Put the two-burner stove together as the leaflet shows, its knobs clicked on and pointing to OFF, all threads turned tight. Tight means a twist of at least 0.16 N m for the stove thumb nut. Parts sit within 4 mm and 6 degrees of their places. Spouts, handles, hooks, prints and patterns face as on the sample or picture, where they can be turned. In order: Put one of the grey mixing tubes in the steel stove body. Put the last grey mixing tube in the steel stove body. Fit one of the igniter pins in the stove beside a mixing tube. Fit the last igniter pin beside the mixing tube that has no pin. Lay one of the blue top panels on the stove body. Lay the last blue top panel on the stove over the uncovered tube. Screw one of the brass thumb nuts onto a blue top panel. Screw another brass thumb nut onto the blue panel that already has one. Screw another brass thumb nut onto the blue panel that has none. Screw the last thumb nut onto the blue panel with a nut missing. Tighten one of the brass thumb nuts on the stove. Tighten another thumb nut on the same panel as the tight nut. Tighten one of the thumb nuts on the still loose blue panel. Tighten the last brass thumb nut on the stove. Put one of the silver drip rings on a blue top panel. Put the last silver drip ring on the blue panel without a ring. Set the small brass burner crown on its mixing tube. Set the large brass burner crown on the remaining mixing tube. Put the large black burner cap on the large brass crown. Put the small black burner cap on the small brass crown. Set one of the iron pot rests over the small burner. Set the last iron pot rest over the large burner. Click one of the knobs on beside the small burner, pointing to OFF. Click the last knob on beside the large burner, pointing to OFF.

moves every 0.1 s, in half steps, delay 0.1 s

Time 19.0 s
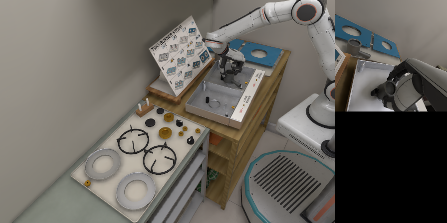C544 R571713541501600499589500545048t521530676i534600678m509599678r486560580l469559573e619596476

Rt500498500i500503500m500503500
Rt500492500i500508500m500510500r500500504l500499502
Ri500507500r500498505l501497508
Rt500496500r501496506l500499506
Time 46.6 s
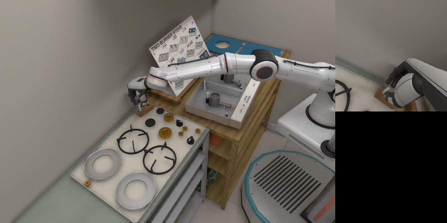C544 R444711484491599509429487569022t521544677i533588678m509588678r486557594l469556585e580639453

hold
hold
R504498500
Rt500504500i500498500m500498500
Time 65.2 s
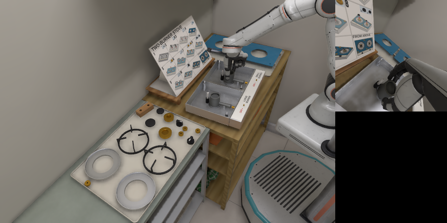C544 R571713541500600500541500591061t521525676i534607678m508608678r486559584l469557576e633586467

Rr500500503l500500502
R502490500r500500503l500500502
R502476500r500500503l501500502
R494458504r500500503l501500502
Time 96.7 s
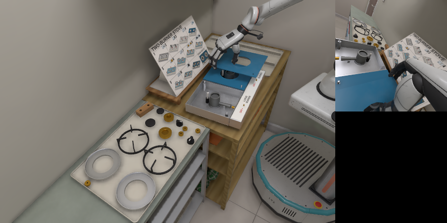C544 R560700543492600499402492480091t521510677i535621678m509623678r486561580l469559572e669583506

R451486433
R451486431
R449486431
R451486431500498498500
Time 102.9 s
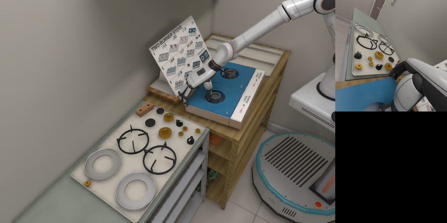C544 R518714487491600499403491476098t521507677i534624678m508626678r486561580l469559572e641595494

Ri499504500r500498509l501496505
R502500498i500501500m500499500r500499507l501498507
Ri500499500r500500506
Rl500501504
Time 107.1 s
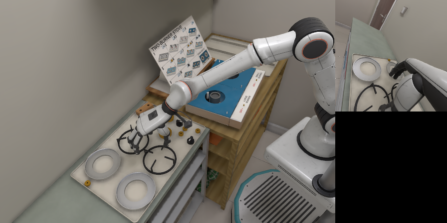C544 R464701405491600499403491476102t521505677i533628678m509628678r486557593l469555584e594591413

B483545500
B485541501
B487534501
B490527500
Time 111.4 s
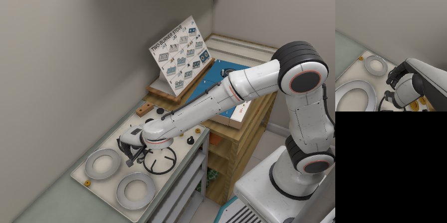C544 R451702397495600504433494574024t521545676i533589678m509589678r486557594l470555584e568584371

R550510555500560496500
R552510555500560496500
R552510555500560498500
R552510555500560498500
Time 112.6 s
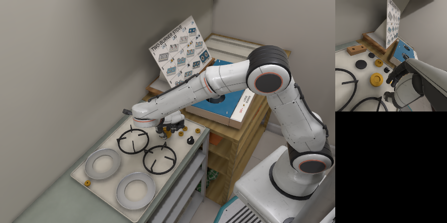C544 R483708432501600502558498582026t522543677i534590678m509590678r486557594l470555584e555592381

R552514553498558500500
R552518553498558500500
R550522551500556500500
R545526547500550500500
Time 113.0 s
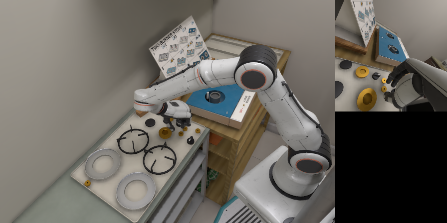C544 R493711443501600501585499553026t522543677i534590678m509590678r486557594l470555584e551596390

R534528534500538500500
R523530520500524500500
R513520509500510500500
R506508504
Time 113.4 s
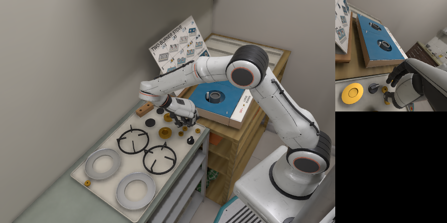C544 R501717452500600500598500521026t522543677i534590678m509590678r486557594l470555584e548601398

hold
hold
hold
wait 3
R502506498
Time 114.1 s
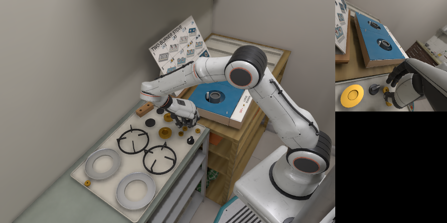C544 R502720453500600500598500519026t522543677i534590678m509590678r486557594l470555584e548602399

R502514496
R502518498
R502518500
R504516500
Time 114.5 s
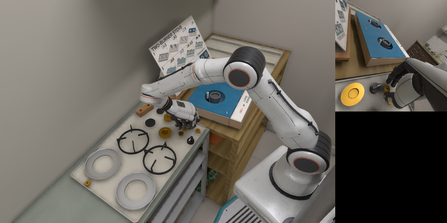C544 R502722452501600500598500519026t522543677i534590678m509590678r486557594l470555584e547603399

R504512500
R502506500
hold
hold
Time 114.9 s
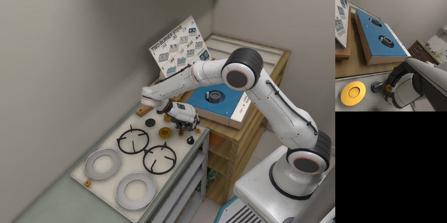C544 R502726453501600500598500519026t522543677i534590678m509590678r486557594l470555584e546604400

hold
Rt500507500i500494500m500494500
R504500500
Rt500506500i500493500m500494500
Rt500504499i499497499m500499499
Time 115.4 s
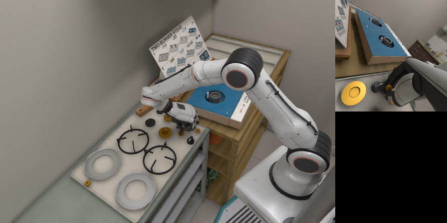C544 R501726453500600500598500519019t522547677i534587679m509586679r486557594l470555584e546604400

Rt500509497i499496498m500497498r500500498l500500499
Rt501514495i499494497m500495497r500500496l500500496
Rt501515496i499493498r500500496l501501496
R502500498t501513496m500494498r500500496l501501496
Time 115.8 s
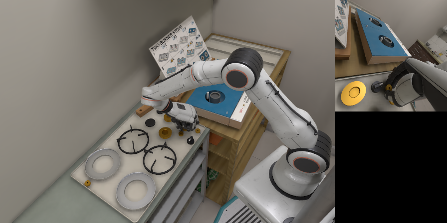C544 R502726453500600500598500519016t522548677i534586678m509585678r486557591l470555582e546604400

Rr500500496l501501496
Rr500500496
Rr500501496l500501497
Rr500501496l500501497
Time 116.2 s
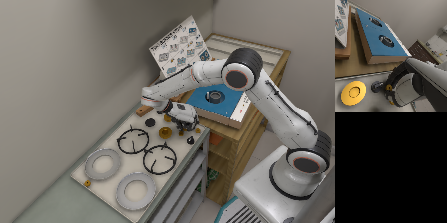C544 R501726452500600500598500519016t522549676i534586678m509585678r486557586l470557577e545604400

hold
R504492500r499501496l500501497
R504476500
R518460503500494502500
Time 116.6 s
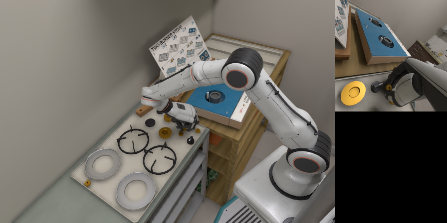C544 R502725452501600500598499519016t522549676i534586679m509585678r486558582l470558573e546604400

R543450507500480500500r500502498l500501499
R569446511500464500500
R591446514500452500500
R601450515502448500500
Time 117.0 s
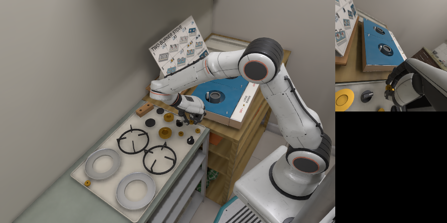C544 R512714454500600500592500538016t522549676i534586679m509585678r486560579l469559572e556594395

R605454515502446498500
R605456515502444498500
R603458515502446498500
R599462515502450498500
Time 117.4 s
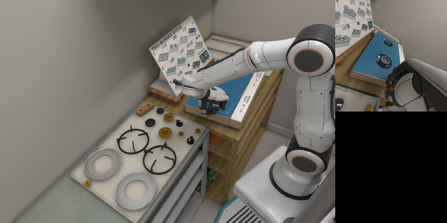C544 R535705458499600500569501573016t522549676i534586679m509585678r486560579l469559572e581581384

R587472514504456498500
R571482509504464498500
R549494507502476498500
R528502504502486498500
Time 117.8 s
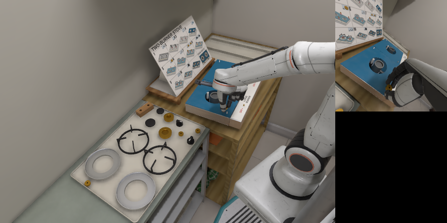C544 R552700461499600500543500590016t522549676i534586679m509585678r486560579l469559572e602578369

hold
R504500500
hold
hold
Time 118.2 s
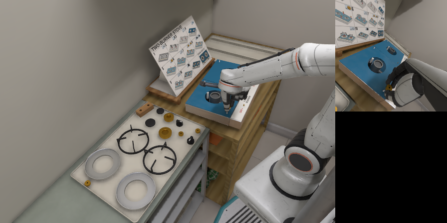C544 R554700461500600501540499592016t522549676i534586679m509585678r486560579l469559572e605578366

hold
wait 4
R500500502
hold
hold
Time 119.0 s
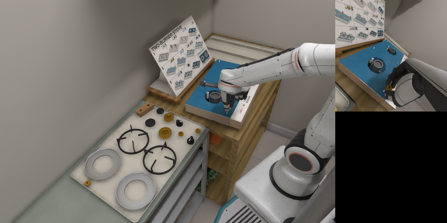C544 R554700461500600501540499592016t522549676i534586679m509585678r486560579l469559572e605578366

hold
R500508500
R500518500502500502500
R500524500
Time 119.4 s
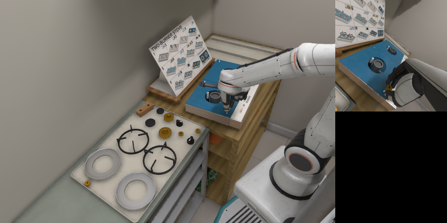C544 R554702461500600501540499592016t522549676i534586679m509585678r486560579l469559572e604578367

R500522500t501512497i498492497r499501500
R500518498
R500512500
hold
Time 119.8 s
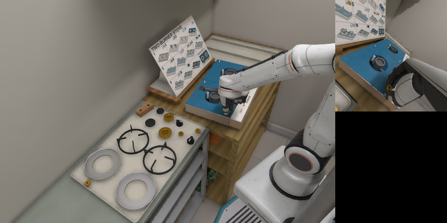C544 R554706461500600502540499592016t522548677i534585678m509585678r485561580l469559572e602578369

R502500500500500502500
hold
hold
R500504500
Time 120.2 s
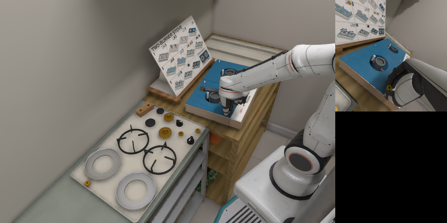C544 R554707461499600502540499592016t522548677i534585678m509585678r485561580l469559572e602578369

R500508500
R500508500
R500504500502504500500
R500502500502522500500
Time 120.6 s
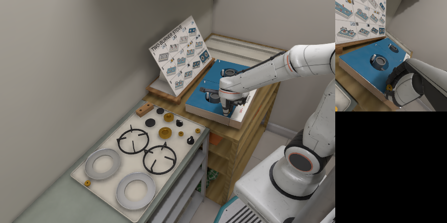C544 R554708461499600502540499592016t522548677i534585678m509585678r485561580l469559572e601578370

R498502500500544500500
R498502500498554500500
R498502500498552500500
R498502500500532500500
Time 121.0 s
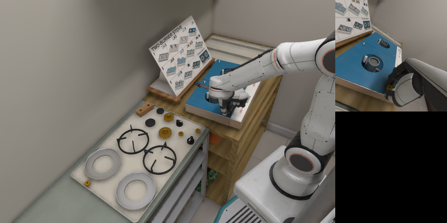C544 R554708461499600503563498577016t521548677i534585678m509585678r485561580l469559572e595578376

hold
hold
R500502502496500498500t502510497i499495499m500496498
R500502506494500498500t501503499i500498499m500498499
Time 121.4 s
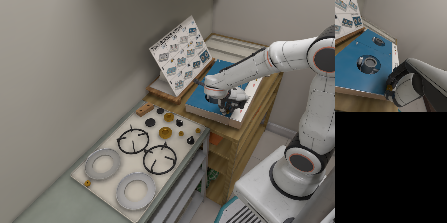C544 R554708461500600503574498568016t521548677i534585678m509585678r485561580l469559572e591579379

R501502512t500499500i500501500m500501500
R501502522i500502500m500502500
R502500536t501500500i500503501m500503501
R509500545t502501499i500503500m500503500
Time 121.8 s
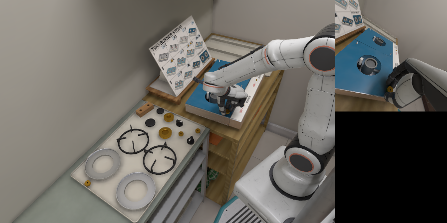C544 R554708464500600500574500568023t519542678i534586678m509586678r485561580l469559572e590579381

R525502540t501500499i500504500m500505500r500499502l500499502
R542500527t500502498i500503500m500504500r500498506
R548500503t500502499m500502500r500498505l501497507
R547500477t498503499r500498509l501499504
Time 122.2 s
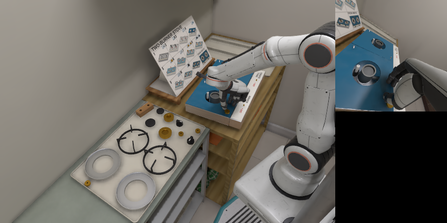C544 R558708472500600499574500568029t523540677i534590678m509591678r486559582l468559574e589580384

R527500458t496501500l501498507
R505498450r500499507l501499506
R479500457t496496501r500500503l501498504
R462500474t498493501r500500502l501500502
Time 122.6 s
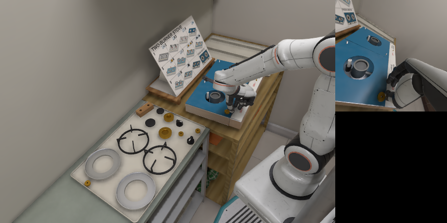C544 R563708464500600501574499568022t520548675i534591678m509591678r486557593l469556583e594578378

R456502497t500492502l501500501
R459500517t504492502
R472500534t506496501l500500501
R493500545t507500501
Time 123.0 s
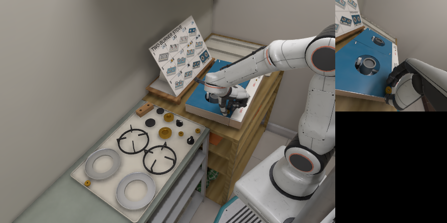C544 R554708464501600501573499568031t518538677i534591678m509591678r486557594l470555584e591579380

R517500543t505502500
R536498530t504504500
R547498507t502506499
R545500485t500507499
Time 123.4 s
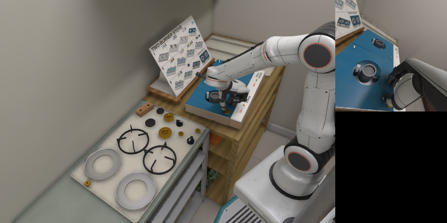C544 R557709471500600499574500568034t524536678i534591678m509591678r486557594l469555585e589580384

R532500462t496505499
R511500449t495502499
R485500453t495498500
R464500468t496494501
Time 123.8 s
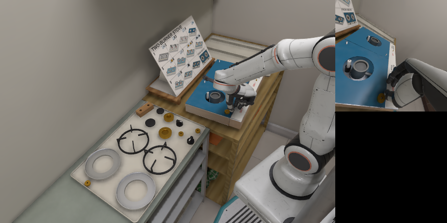C544 R563709464500600501574500568021t523549675i534591678m509591678r486557594l469555585e594578378

R455500491t499492502
R455500511t502491502
R466500530t506494502
R485500543t508498501
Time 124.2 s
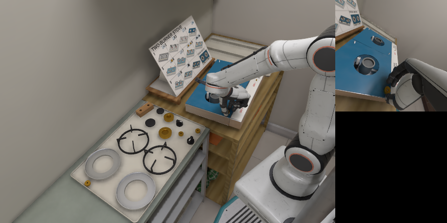C544 R555708463501600500574499568031t515539677i534591678m509591678r486557594l469555585e591579380

R511500543t507502500
R530500534t505504499
R543498515t502506499
R546500497t500506499
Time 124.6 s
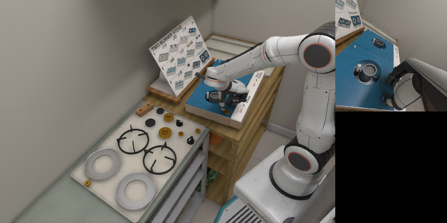C544 R558709471500600499574500568032t525538677i534591678m509591678r486557594l469555585e589580384

R532498500t497505499
R507498512t497502500
R467498512t498500500
R438500498t498499500
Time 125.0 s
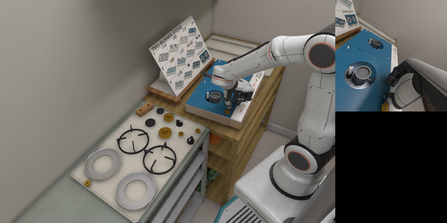C544 R563708472500600500573500568027t523543676i534591678m509591678r486557594l469555585e591579382

R442500468
R464500444
R494500446
R515500461
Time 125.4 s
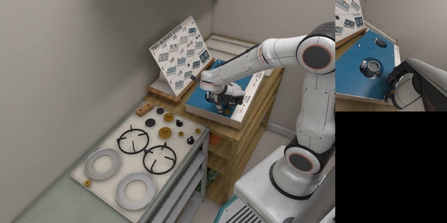C544 R551709465501600501574499568028t521542676i534591678m509591678r486557594l469555585e588580383

R517498479
hold
R502500500
hold
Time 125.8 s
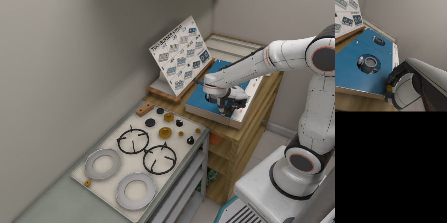C544 R554708462500600501574499568028t521542676i534591678m509591678r486557594l469555585e591579380

hold
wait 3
R502482500t500501500i500499500m500499500
R496466498
R469462490
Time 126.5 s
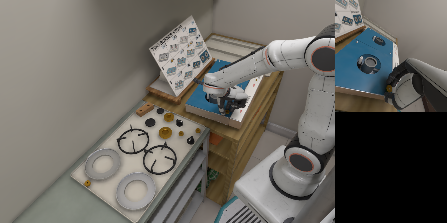C544 R554707462501600500574499568027t521542676i534590678m509591678r486557594l469555585e591579379

R437470480500498500500
R408494472
R390516467498496500500
R383532464
